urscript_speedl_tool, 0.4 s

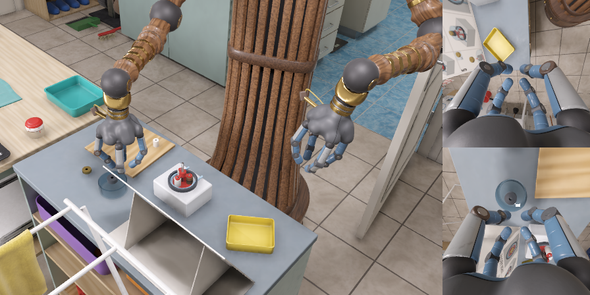R -255 945 1024, -2 100 -5, 99 2 12, 37, tips 0 -29 178, 28 0 178, 0 27 178, -28 0 177. L 283 804 910, -26 96 -1, 6 3 100, 29, tips 0 24 179, 24 0 179, 0 -24 179, -24 0 179. Camera 1069, 3 64 76, 100 -5 0

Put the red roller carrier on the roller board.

speedl(in_tool([-0.059, 0.215, -0.098, 0.02, -0.15, 0.65]), a=5) # right
rq_move(203) # right
set_thumb([0.000, -0.010, 0.005]) # right
set_index([0.018, 0.000, 0.008]) # right
set_middle([0.000, 0.018, 0.008]) # right
set_ring([-0.011, 0.000, 0.007]) # right
speedl(in_tool([-0.001, 0.000, 0.000, 0.00, 0.00, 0.00]), a=5) # left
rq_move(217) # left
set_thumb([0.000, 0.000, 0.000]) # left
set_index([0.000, 0.000, 0.000]) # left
set_middle([0.000, 0.000, 0.000]) # left
set_ring([0.000, 0.000, 0.000]) # left
